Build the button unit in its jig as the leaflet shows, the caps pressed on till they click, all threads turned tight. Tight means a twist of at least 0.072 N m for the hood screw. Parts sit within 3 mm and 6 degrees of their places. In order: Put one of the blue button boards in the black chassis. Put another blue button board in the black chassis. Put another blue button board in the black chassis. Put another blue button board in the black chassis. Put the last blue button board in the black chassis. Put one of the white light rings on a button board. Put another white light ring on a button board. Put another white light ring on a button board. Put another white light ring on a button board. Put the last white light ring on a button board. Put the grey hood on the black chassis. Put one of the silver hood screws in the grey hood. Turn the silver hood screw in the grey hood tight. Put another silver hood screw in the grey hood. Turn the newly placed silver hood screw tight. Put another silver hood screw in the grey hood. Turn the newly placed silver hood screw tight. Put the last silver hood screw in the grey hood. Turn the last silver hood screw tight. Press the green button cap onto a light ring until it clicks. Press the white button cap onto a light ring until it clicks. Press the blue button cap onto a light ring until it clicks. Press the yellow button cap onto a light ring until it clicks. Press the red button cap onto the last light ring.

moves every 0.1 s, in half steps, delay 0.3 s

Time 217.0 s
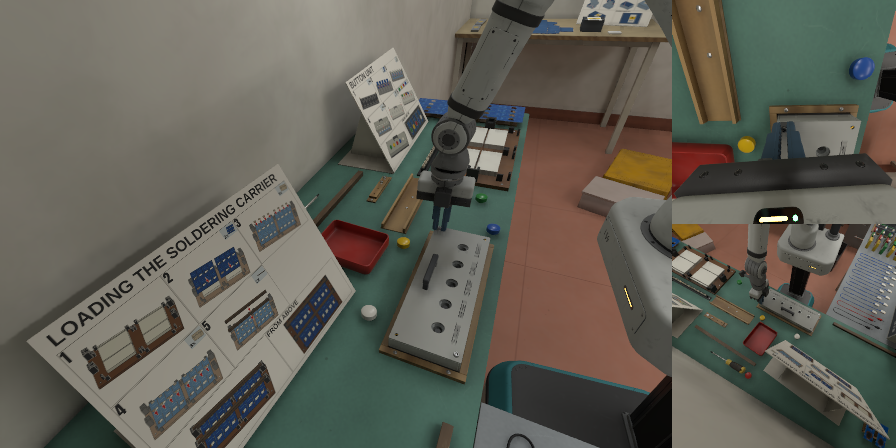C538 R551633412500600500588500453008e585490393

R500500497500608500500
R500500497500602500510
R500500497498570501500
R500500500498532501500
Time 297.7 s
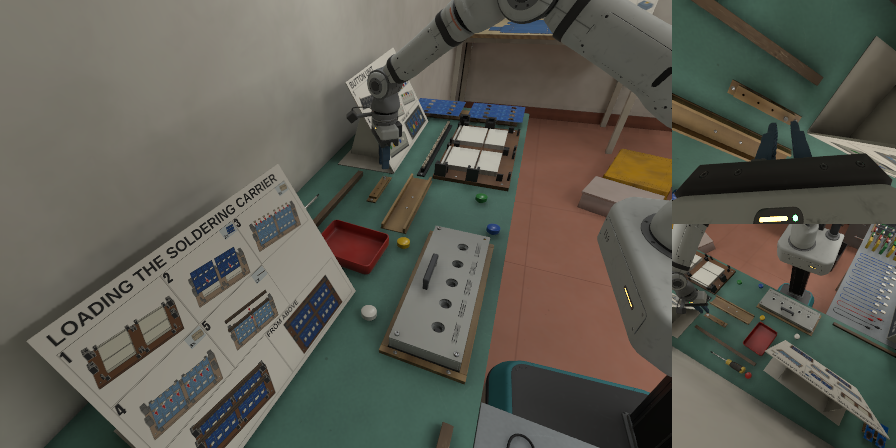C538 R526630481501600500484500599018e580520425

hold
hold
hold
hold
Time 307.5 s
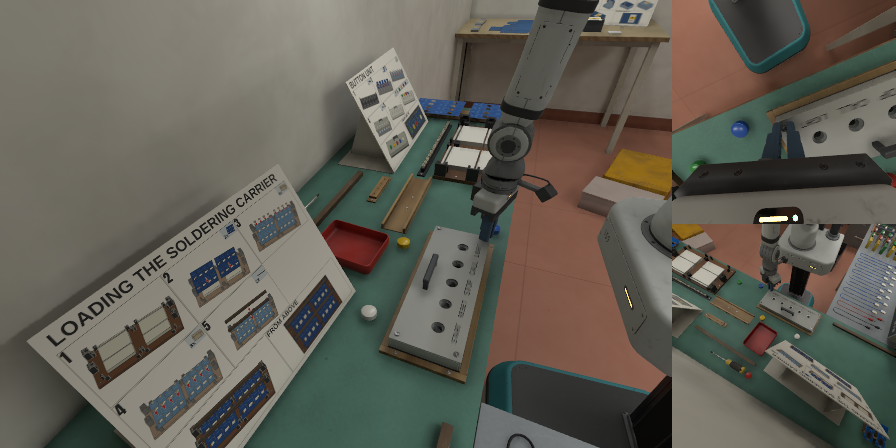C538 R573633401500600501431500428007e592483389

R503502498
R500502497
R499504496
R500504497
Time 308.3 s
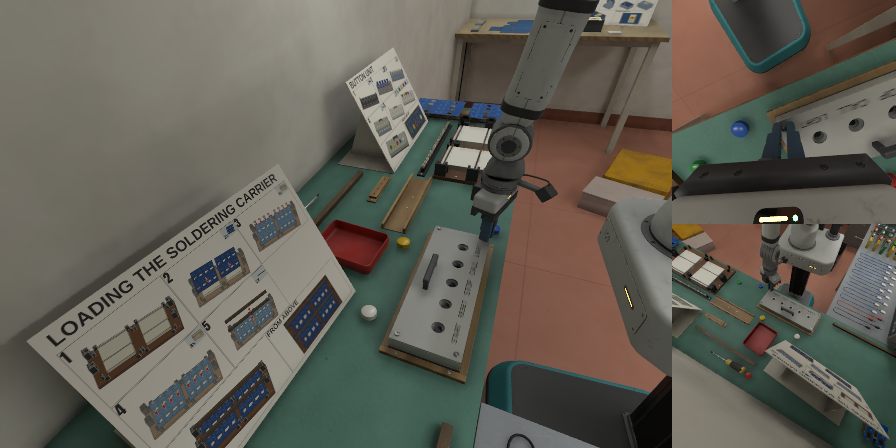C538 R573633401500600501431501428007e592483389

R500504503
hold
R501504504
hold
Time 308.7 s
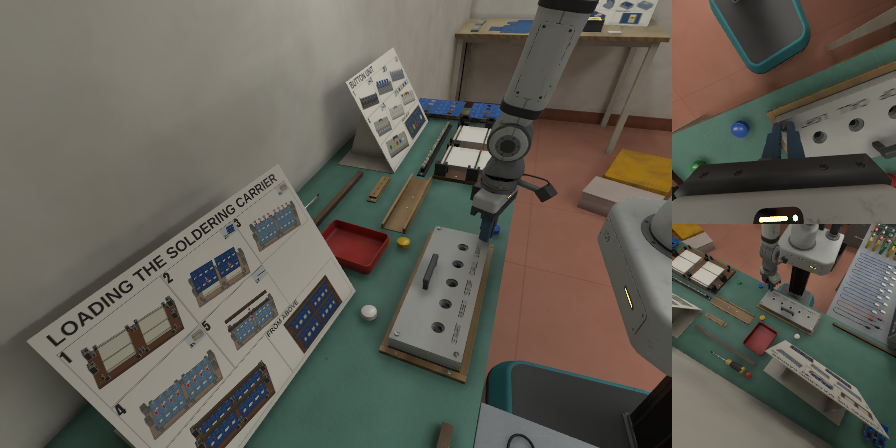C538 R573633401500600500431501428007e592483389

R503502505
R505502504
R506504501
hold
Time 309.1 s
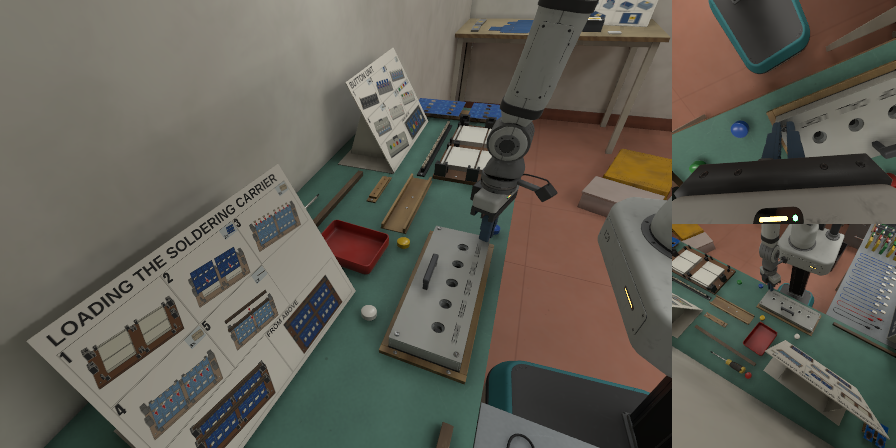C538 R573633401500600500431500428007e592483390

R503504498
hold
R500502497
hold
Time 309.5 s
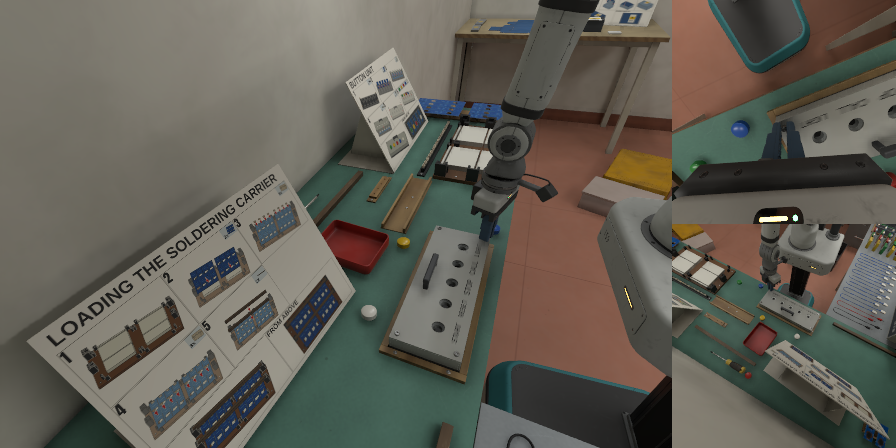C538 R573633401500600501431500428007e592483390

R499504498
R499504496
hold
R497504495
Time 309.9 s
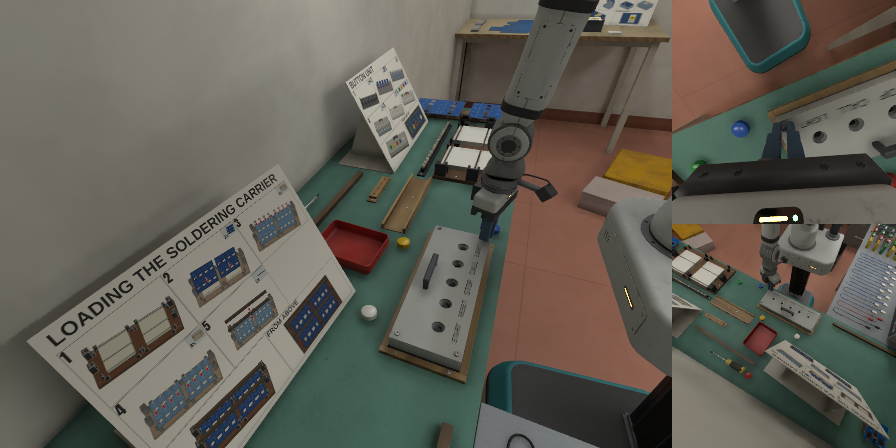C538 R573633401500600501431501428007e592483389

R495504493
R500500500500500500500
hold
hold
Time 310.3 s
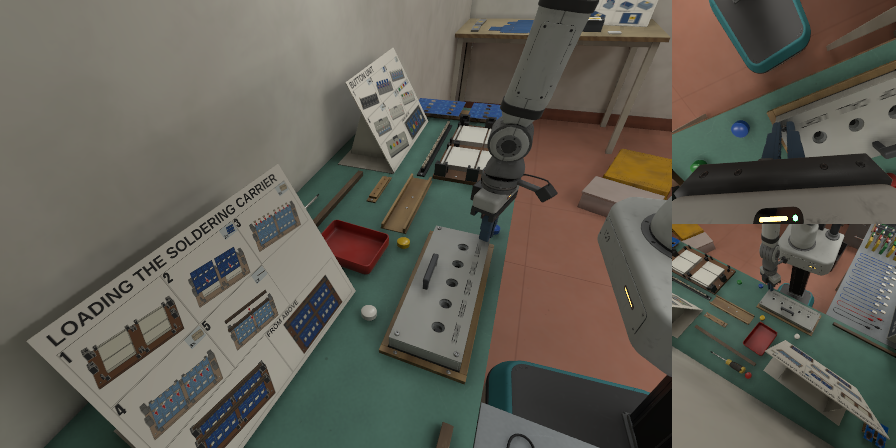C538 R573633401500600501431501428007e592483389

hold
hold
hold
hold
R501502502
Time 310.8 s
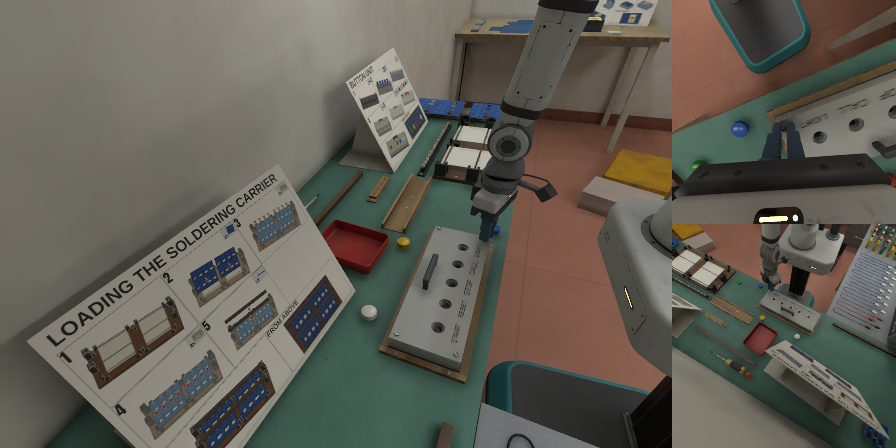C538 R573633401500600501431501428007e592483389

R501504502
hold
hold
R500504500
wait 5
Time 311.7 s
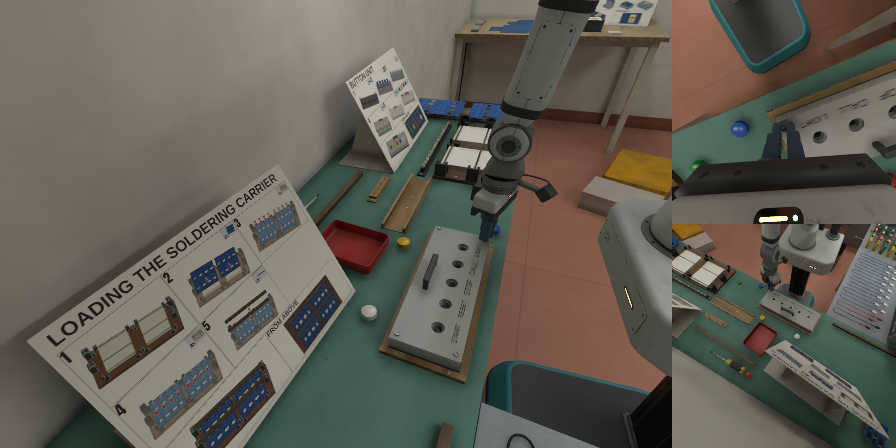C538 R573633401500600501431501428007e592483389

R500502500
R498502501
R501504502
R503504500
R502504499
hold
R502502499
R500502497
R498504497
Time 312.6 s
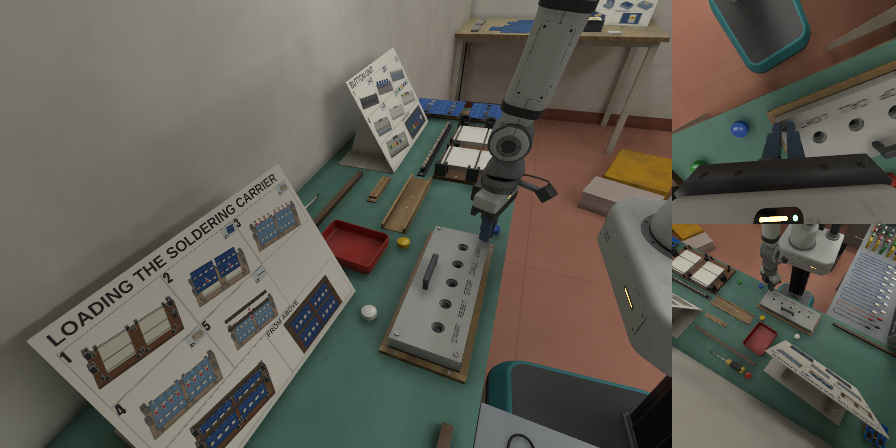C538 R573633401500600501431501428007e592483389

R499504498
R497504500
hold
R496504501
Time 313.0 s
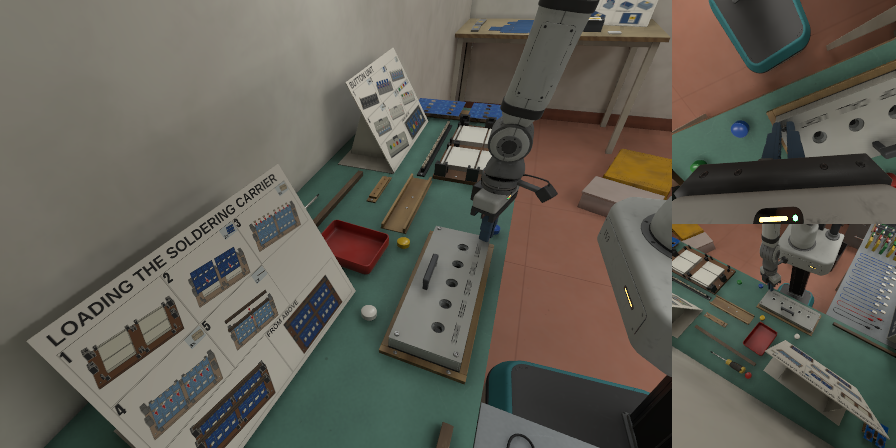C538 R573633401500600501431501428007e592483389

R497504502
R498502504
hold
R499504506
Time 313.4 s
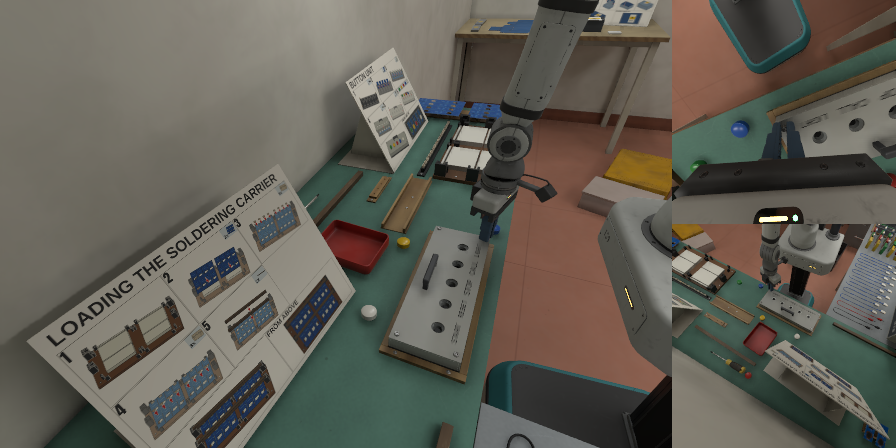C538 R573633401501600501431501428007e592483389

R502504506
R503504505
R502504503
R502502499
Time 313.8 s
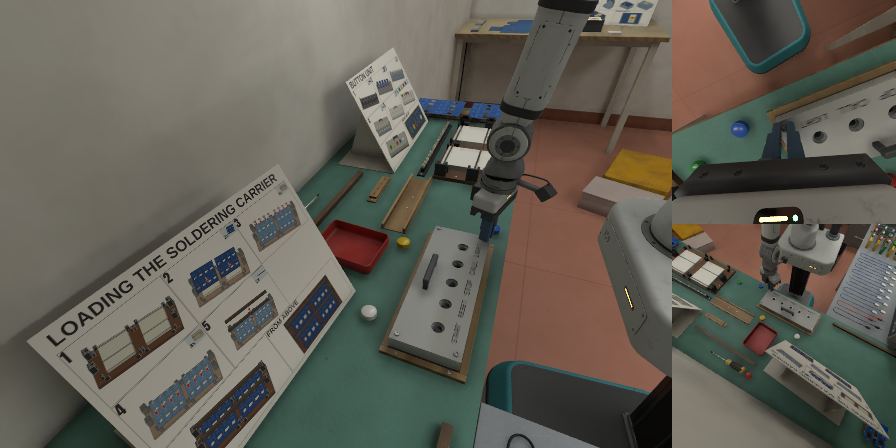C538 R573633401500600501431501428007e592483389

R500502497
R499504496
hold
hold
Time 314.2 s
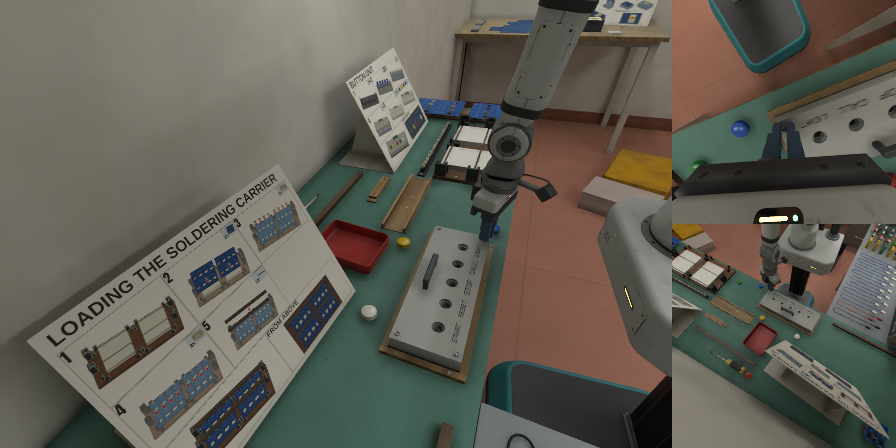C538 R573633401500600501431501428007e592483389

R499504498
R500504500
R500504497
R501504494
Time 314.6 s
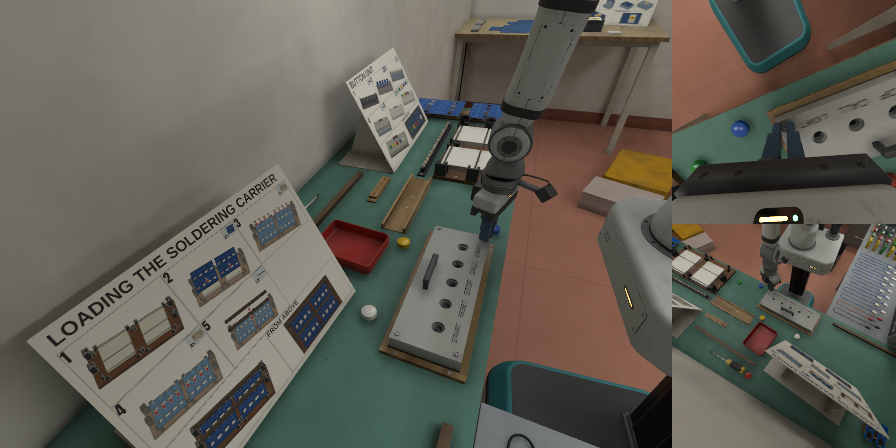C538 R573633401500600501431501428007e592483389

hold
R498504494
R499504491
R500500500500500500500
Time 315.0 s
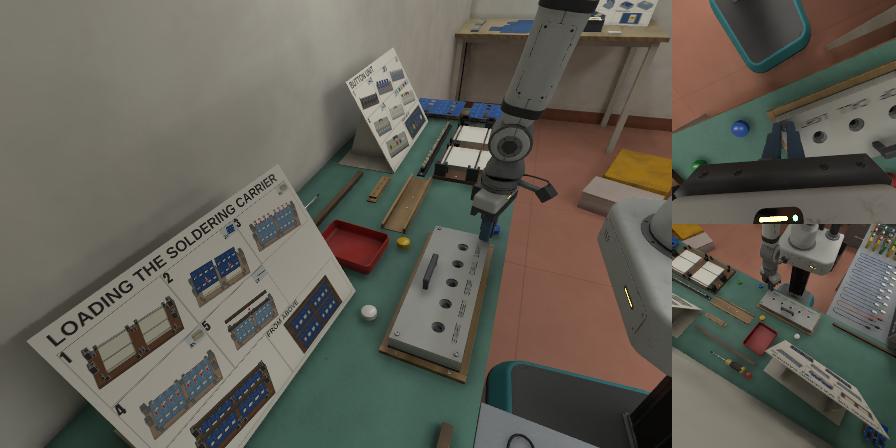C538 R573633401500600501431501428007e592483389

hold
hold
hold
hold
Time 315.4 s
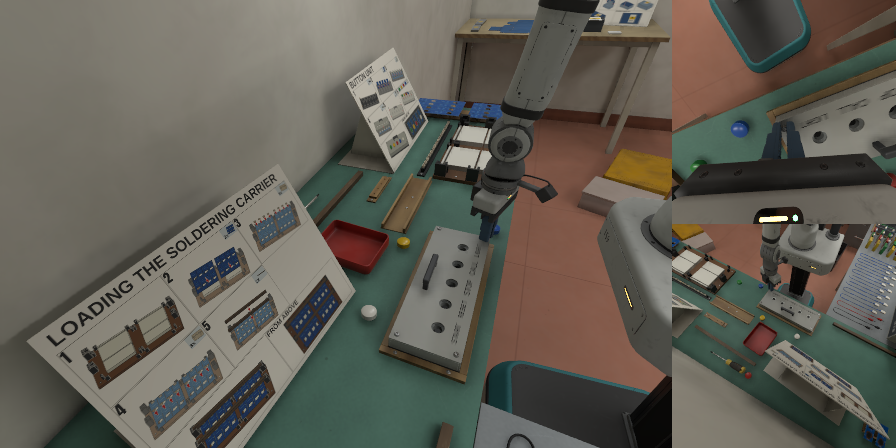C538 R573633401500600501431501428007e592483389

R500500500500544500500
R500500500498590501500
R500500500500606503500
R500500500498606501500
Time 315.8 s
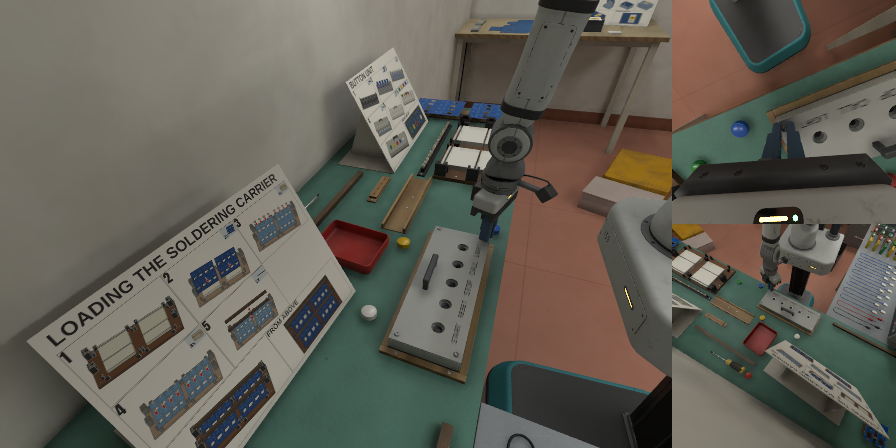C538 R573633401500600501428501431007e592483389

R500500500498606501500
R501500502500608500500
R501500502500608500500
R503500500498606501500
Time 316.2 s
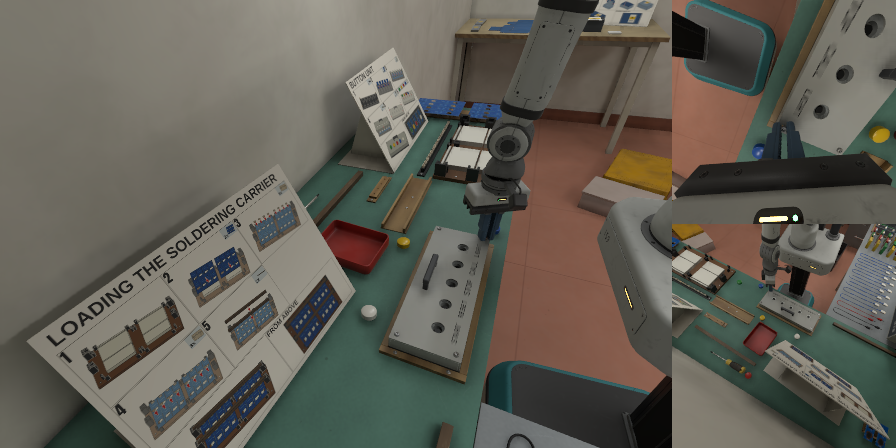C538 R573633401500600500400500503007e592483389

R503500500498606501500
R503500500499606498500
R503500500499606498500
R503500500499608498500
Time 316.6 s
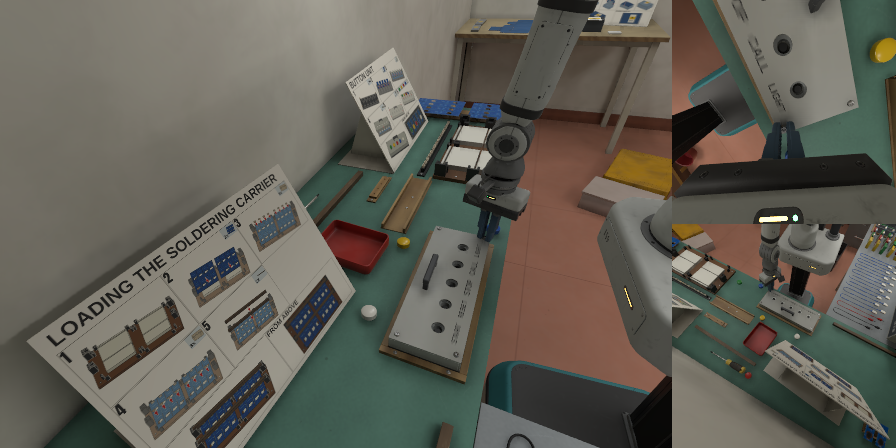C538 R573633401499600500434499575007e592483389

R504500499500608500500
R503500498500606500500
R503500498499606498500
R503500498497602500500
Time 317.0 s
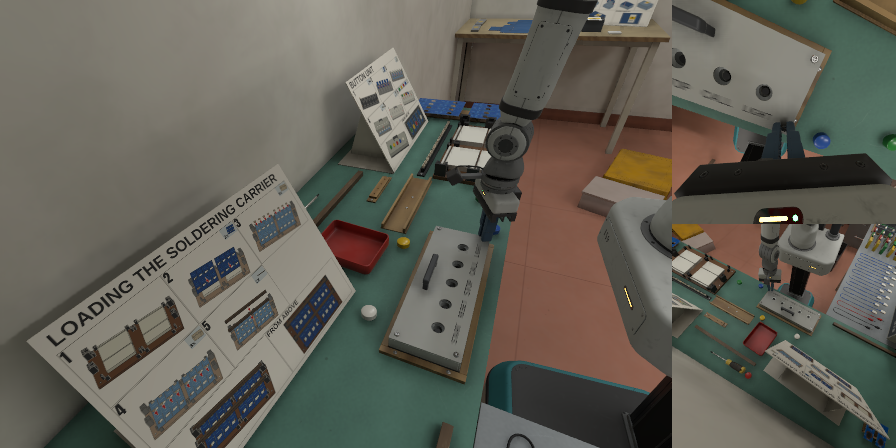C538 R573633401500600500509500600007e592483389

R503500498498576501500
R503500498500550500500
R502500496499538498500
R502500496499534498500
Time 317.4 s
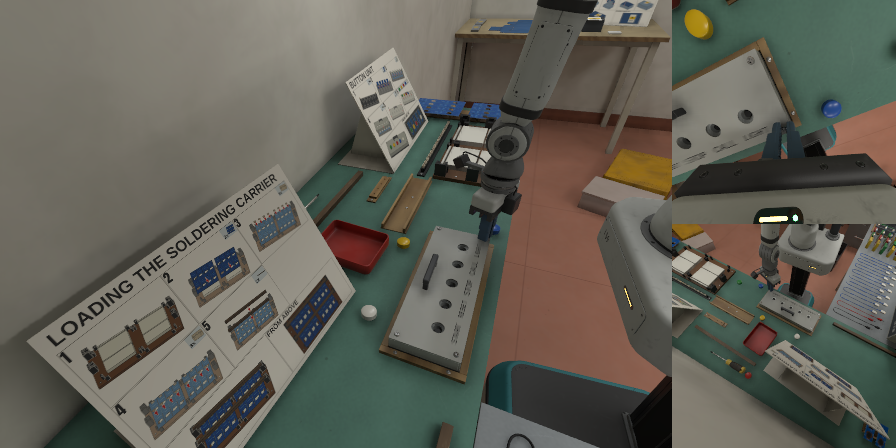C538 R573633401499600500576500565007e592483389

R502500496499534498500
R502500496498540501500
R502500496498564501500
R502500496499592498500
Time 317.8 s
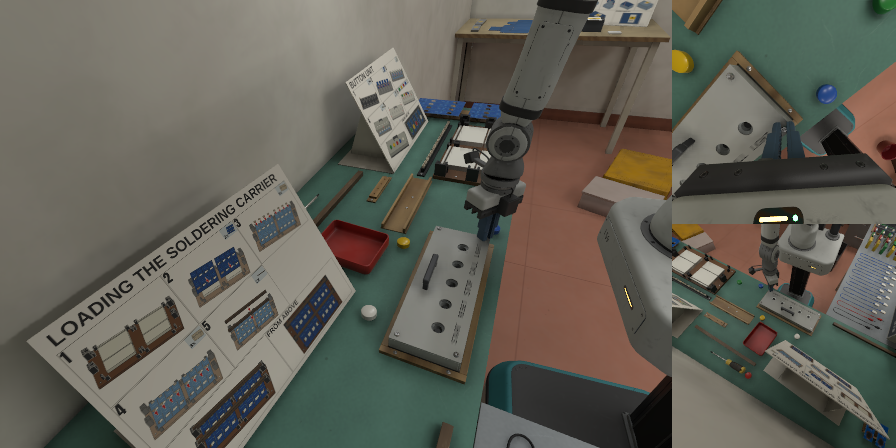C538 R573633401500600501591500540007e592483389

R502500496499604498500
R502500496498606501500
R502500496498606501500
R500500497498606501500
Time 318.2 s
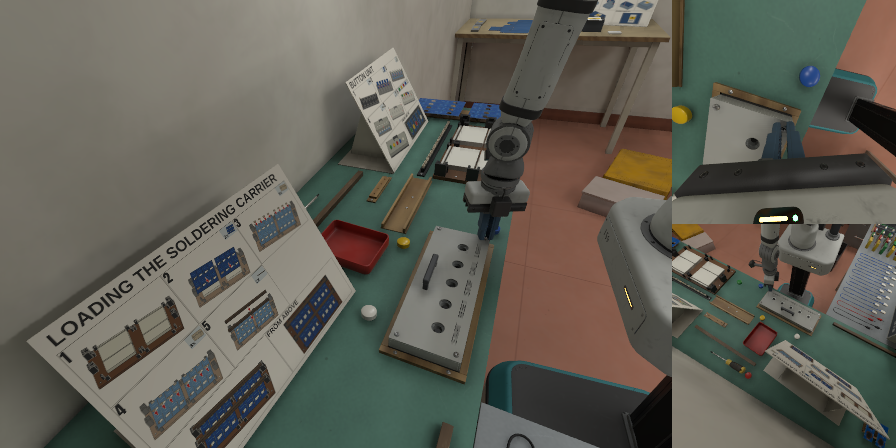C538 R573633401500600501599500486007e592483389

R500500497500606500500
R500500497500608500500
R500500497498608501500
R500500497498600501510
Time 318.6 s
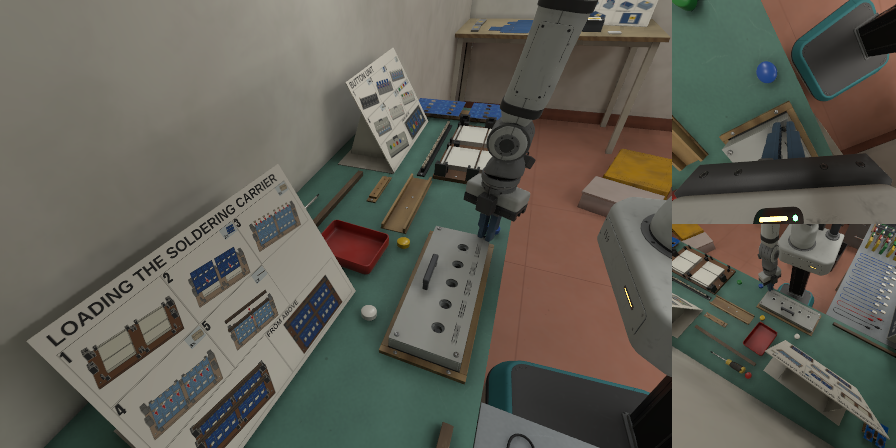C538 R573633401500600500558500419007e592483390

R499502498500560500506
R499504498500520500500
R499506498
R500506500
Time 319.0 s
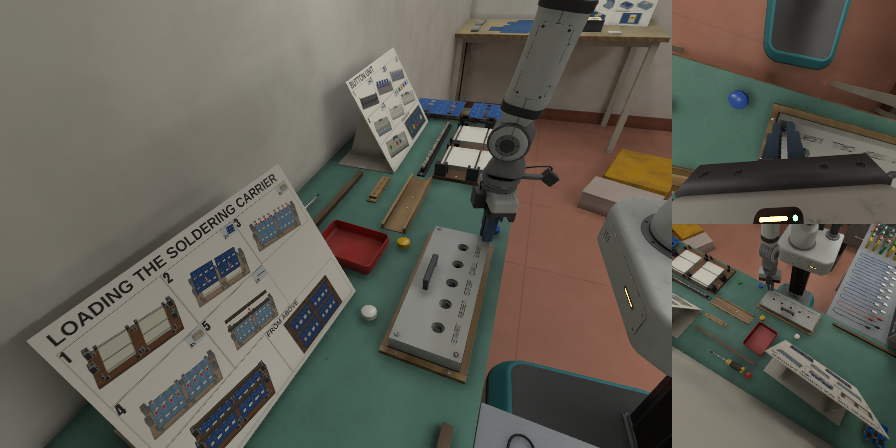C538 R573633401500600500487500401007e592483390

R500504500
R500504500500500500504
R500506500
hold
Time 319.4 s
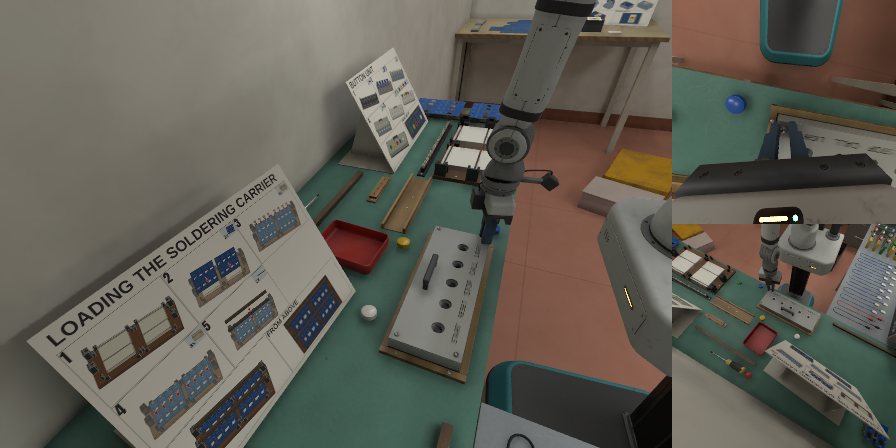C538 R573634401500600500483500401013e591484390

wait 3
R500500500
R500496500500492500500
R500496500500454500500
R500496500500416500500
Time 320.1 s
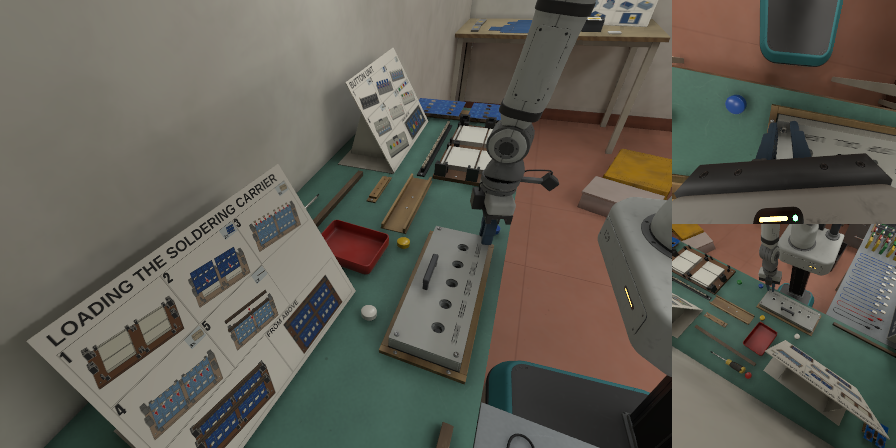C538 R573634401500600500483500401017e591484390

R500498500500398500500
R500500500500394500500
R500500500502392499500
R500500500502392499500
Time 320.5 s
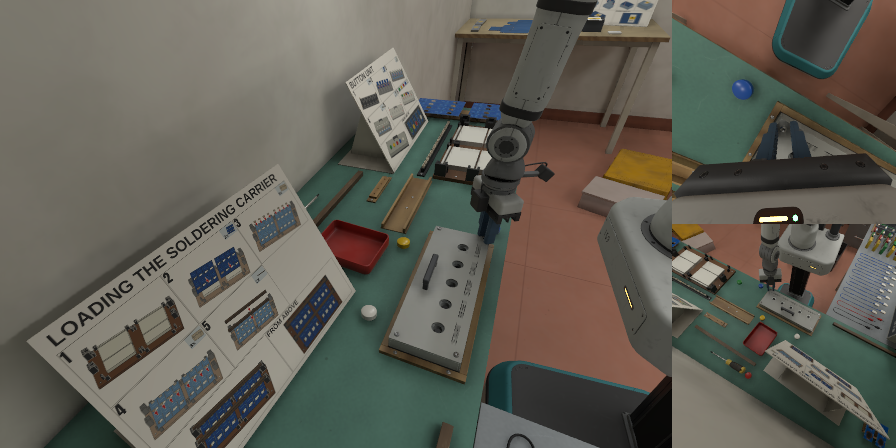C538 R573633401500600500526500403017e592484390

R500500500500394500500
R500500500500394500500
R500500500500394500500
R502500499500394500500
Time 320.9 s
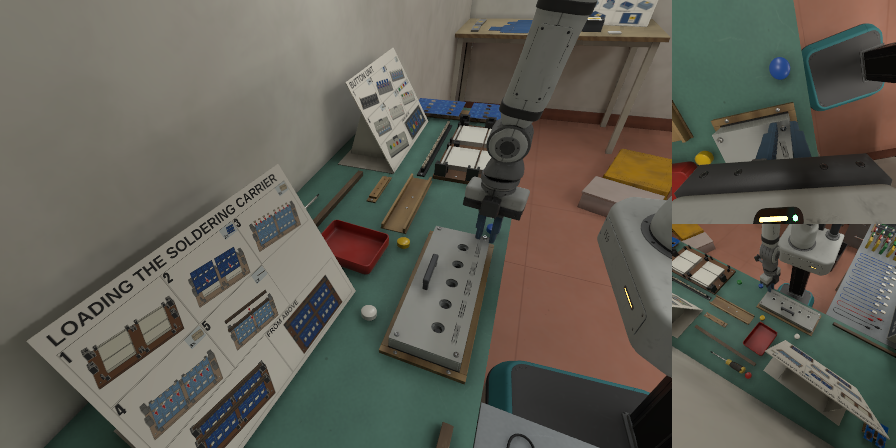C538 R573633401500600500588500453017e592484390

R503500500500394500500
R500498500500394500500
R500498500502394499500
R500500500502392499500
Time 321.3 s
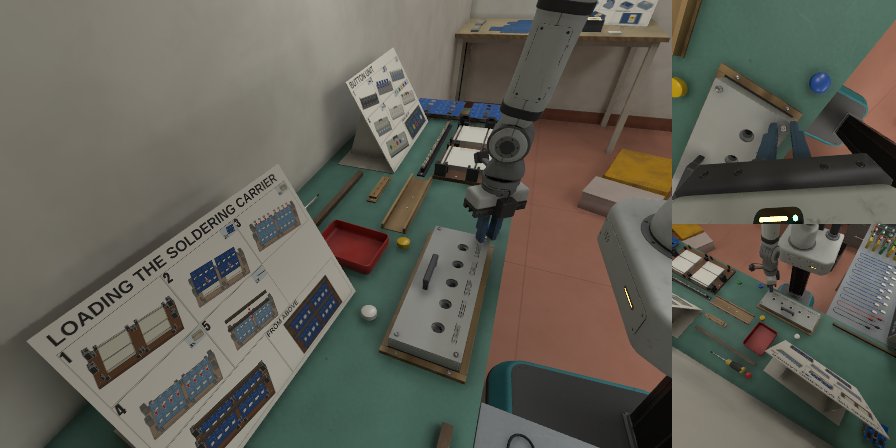C538 R573633401500600500595500530017e592484390

R500500500500392500500
R500500500500394500500
R500500500502394499500
R500500500502394499500
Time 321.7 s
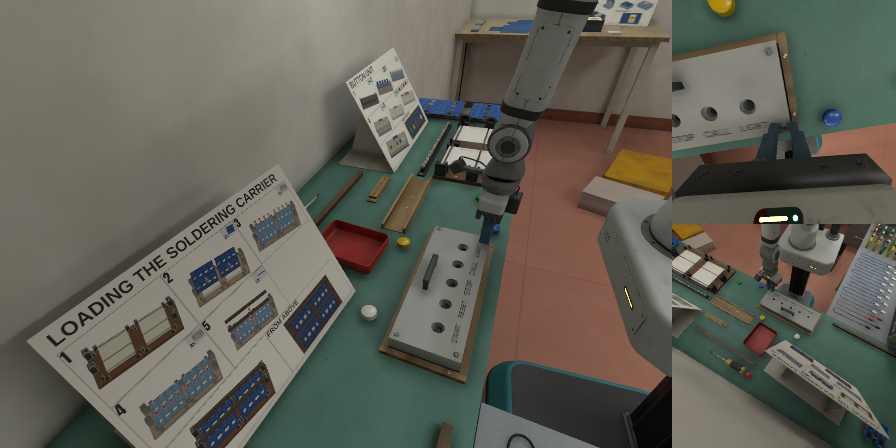C538 R573633401500600500543500590017e592484390

R500500500500394500500
R500500500500394500500
R500500500500394500500
R500500500502394499500
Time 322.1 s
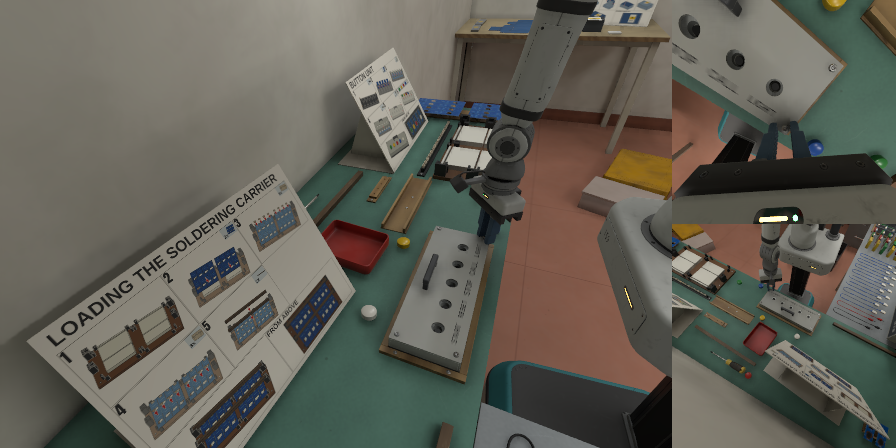C538 R573633401500600500465500594017e592484390

R501500502502394499500
R500500500500392500500
R500500500500394500500
R500498500500394500500
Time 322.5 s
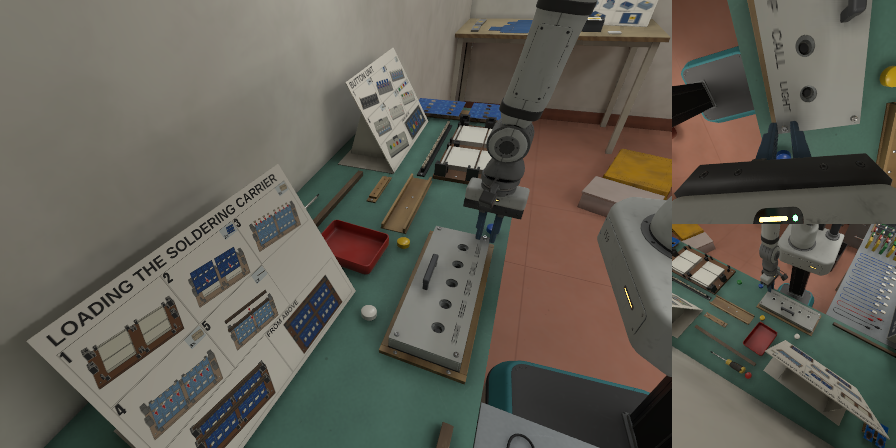C538 R573633401500600500408500540017e592484390

R502498499500394500500
R500500500500400500483
R500500500500432500500
R500500500500468500500
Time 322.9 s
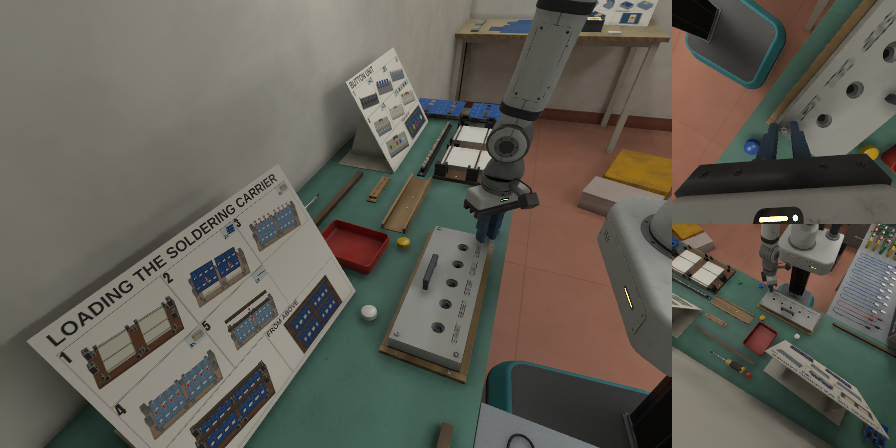C538 R573633401500600500408500461017e592484390

hold
hold
R500500500500500500500
hold
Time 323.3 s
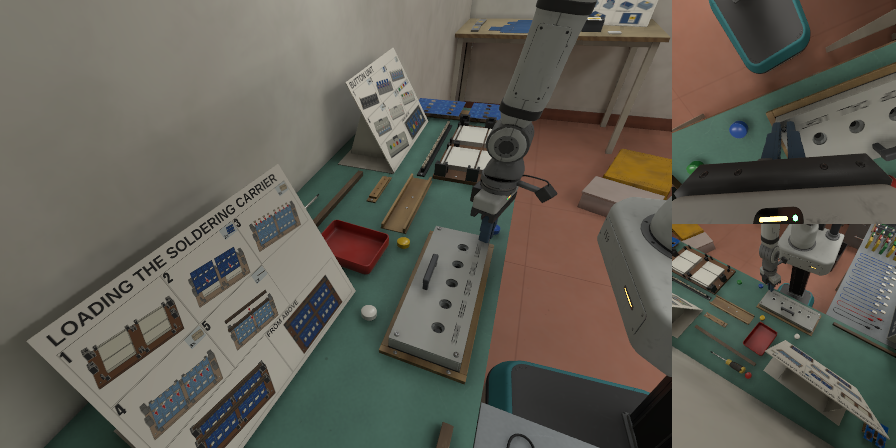C538 R573633401500600500433500426008e592484390

hold
R500500500500546500500
R500500500500592500500
R500500500500608500500
R501500502500610500500
R501500502500610500500
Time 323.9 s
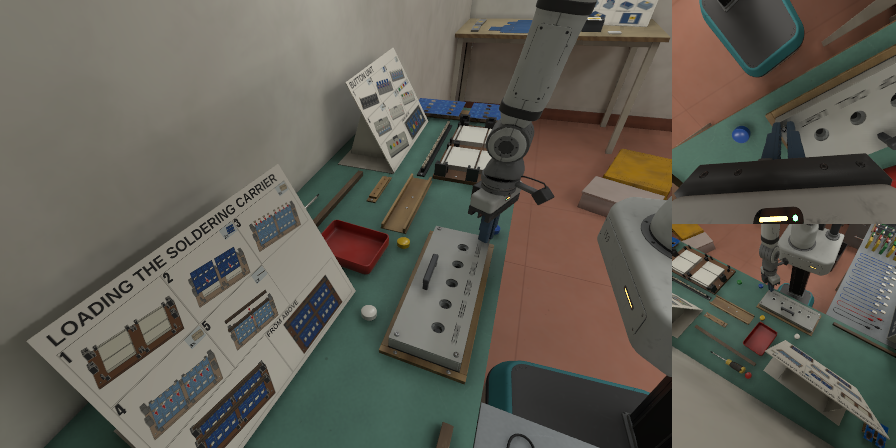C538 R573633401500600500417500444008e592484390

R503500500500610500500
R503500500500610500500
R503500500500608500500
R503500500500608500500
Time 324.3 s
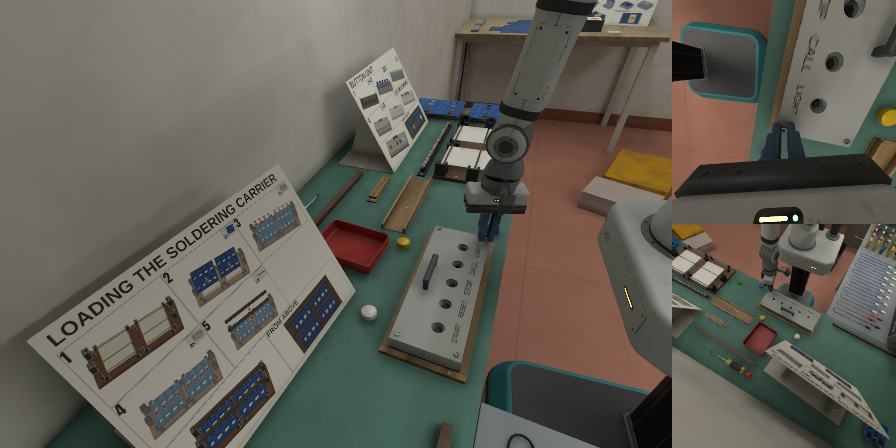C538 R573633401500600500403500524008e592484390

R504500499499610498500
R504500499499610498500
R504500499500610500500
R504500499498610501500
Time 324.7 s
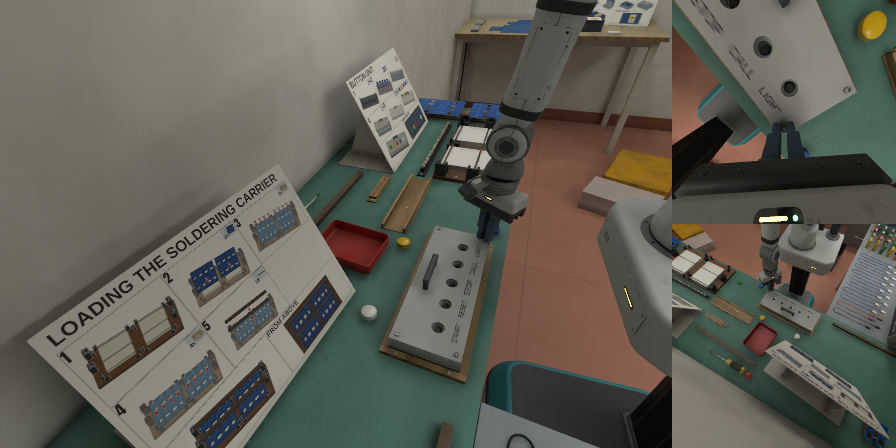C538 R573633401499600500452499587008e592484390

R504500499497610500500
R505500497499610498500
R505500497499608498500
R505500497497608500500
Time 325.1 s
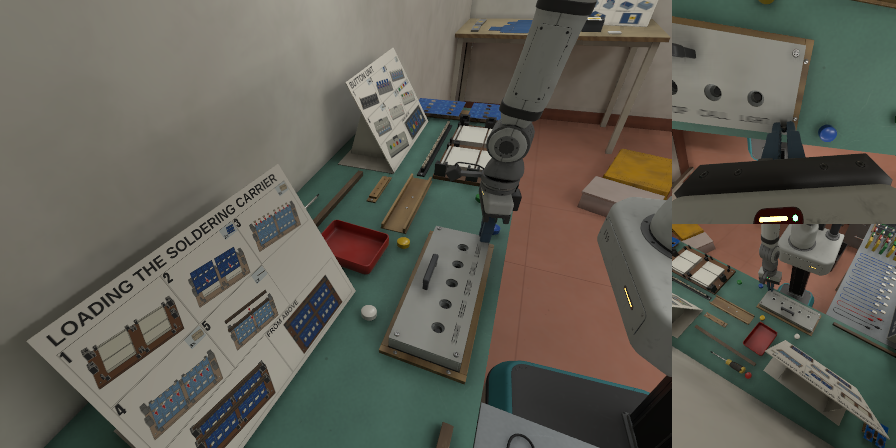C538 R573633401499600500532500595008e592484390

R505500497497610500500
R504500495499610498500
R502500496499610498500
R502500496498610501500
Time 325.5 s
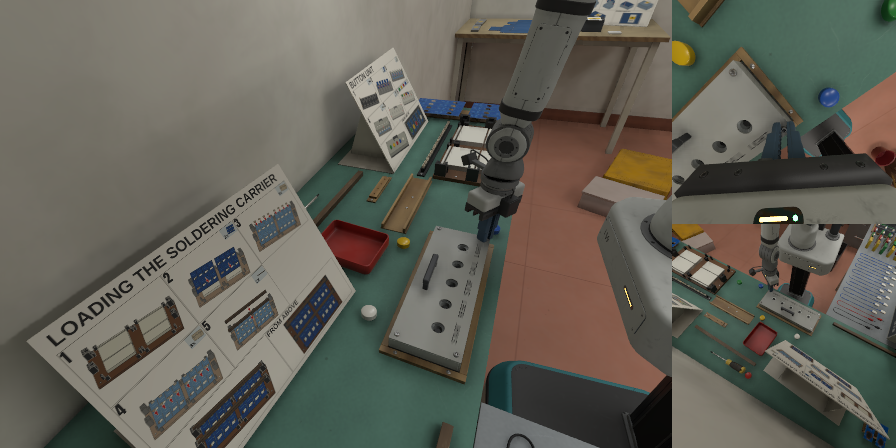C538 R573633401499600500592500540008e592484390

R502500496498610501500
R502500496498610501500
R502500496500608500500
R500500497499608498500
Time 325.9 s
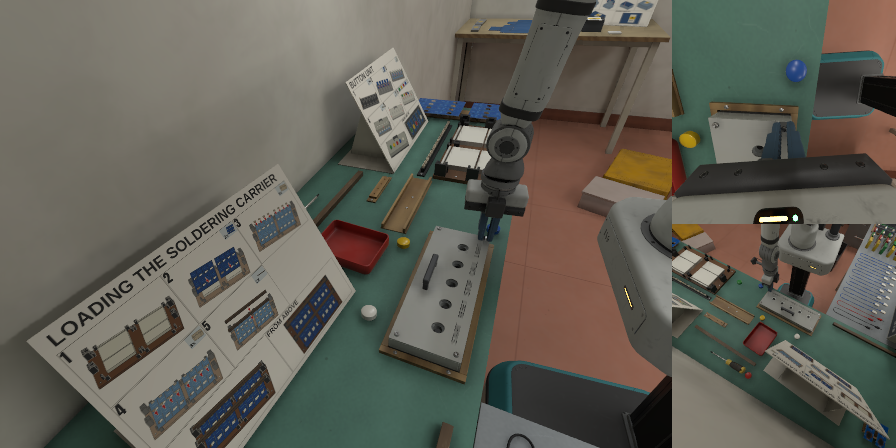C538 R573633401500600500591501459008e592484390

R500500497498610501500
R500500497498610501500
R500500497500602500510
R500500497500568500500
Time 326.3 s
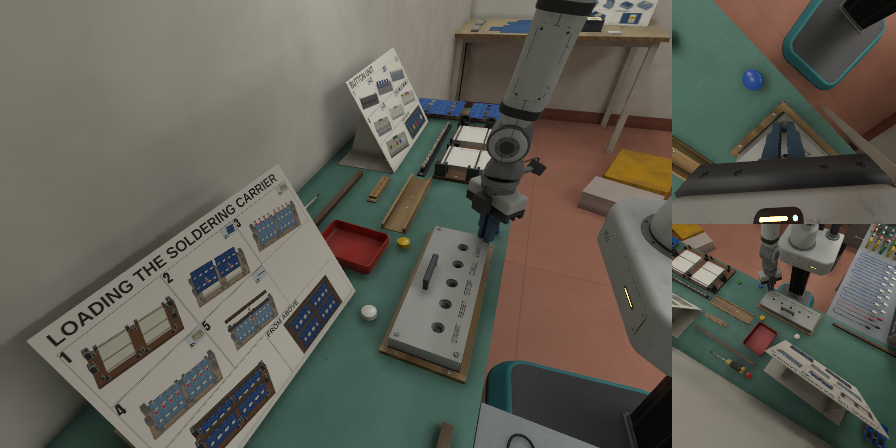C538 R573633401500600500532500405008e591484390

R499500498500532500500
R500500500500512500500
hold
hold
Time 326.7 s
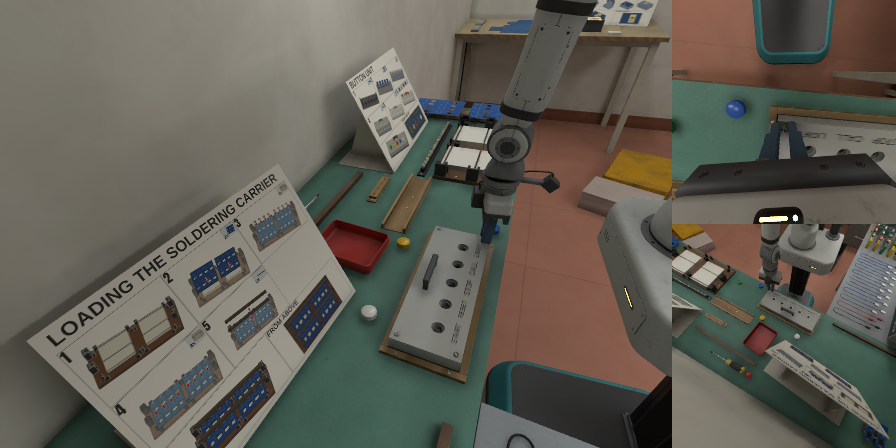C538 R573633401500600500471500404016e591484390

hold
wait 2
R500498500500454500500
R500498500500406500500
R500500500500390500500
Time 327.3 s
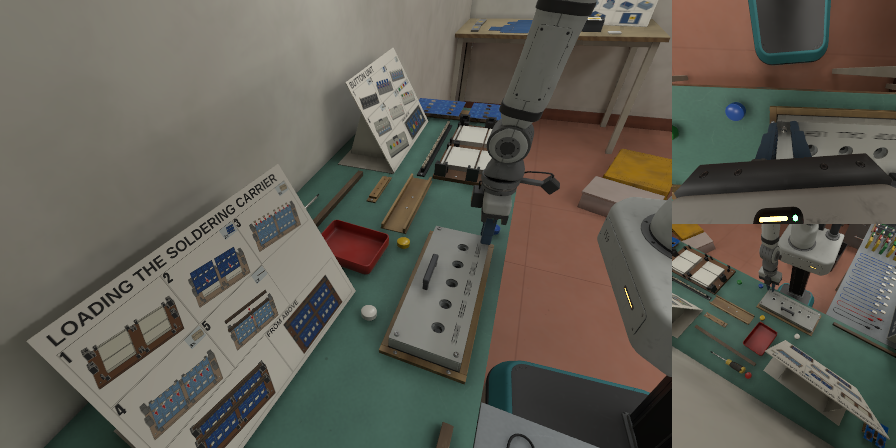C538 R573633401500600500468500405018e591484390

R500500500500390500500
R500500500500390500500
R502500499500390500500
R502500499502390499500
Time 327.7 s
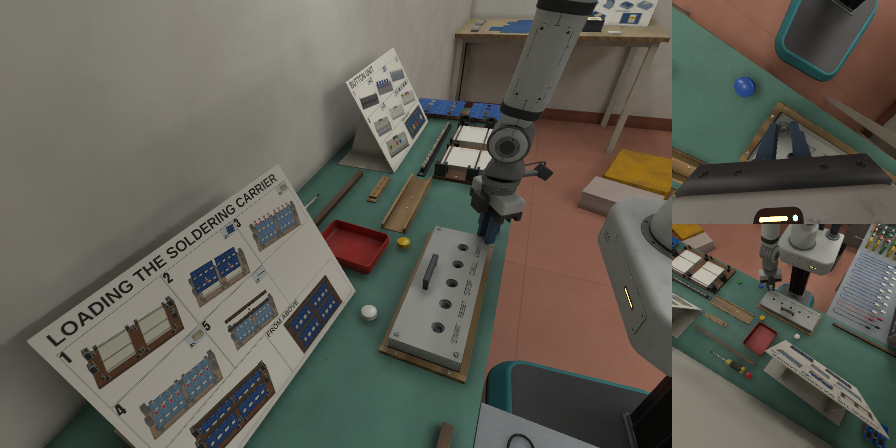C538 R573633401500600500532500405018e592484390

R500500500502390499500
R500500500500390500500
R500500500499390498500
R500500500500390500500
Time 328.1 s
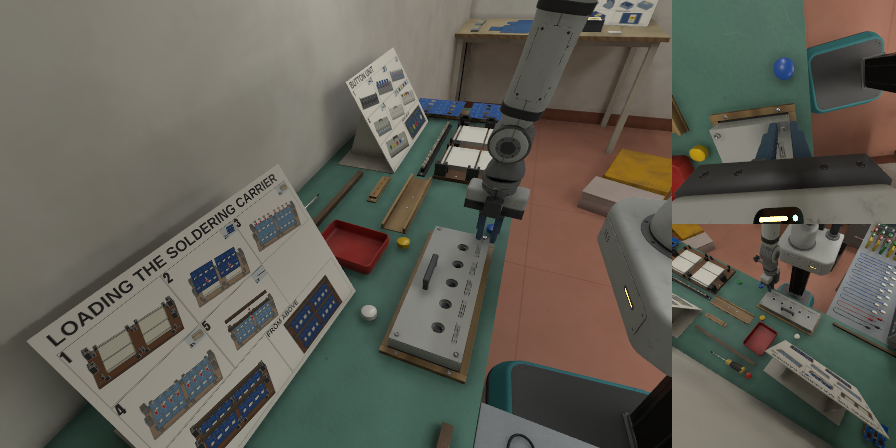C538 R573633401500600501592500461018e592484390

R500500500500390500500
R500498500502390499500
R500498500502390499500
R500500500500390500500
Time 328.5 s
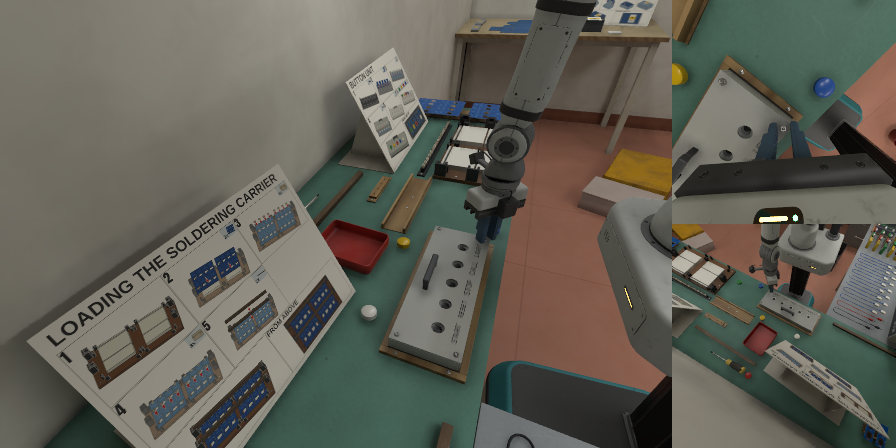C538 R573633401500600500591500542018e591484390

R500500500500390500500
R500500500500390500500
R500500500500390500500
R501500502502390499500
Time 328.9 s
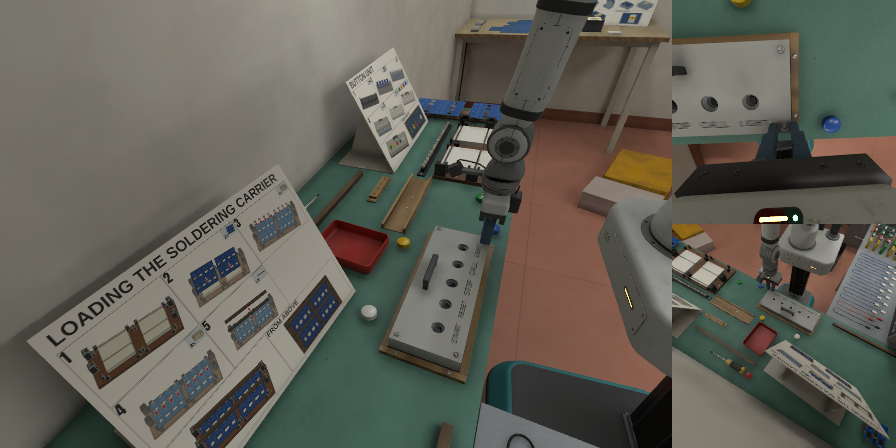C538 R573633401500600500530500595018e592484390

R500500500502390499500
R499500498500390500500
R500498500500390500500
R501498502500390500500
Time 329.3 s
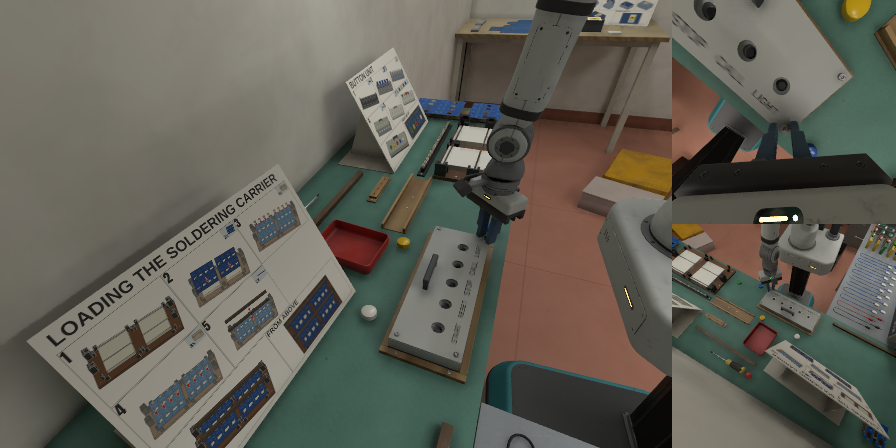C538 R573633401500600500450500586018e591484390

R502500499500390500500
R500500500500390500500
R500500500500388500500
R500500500500390500500
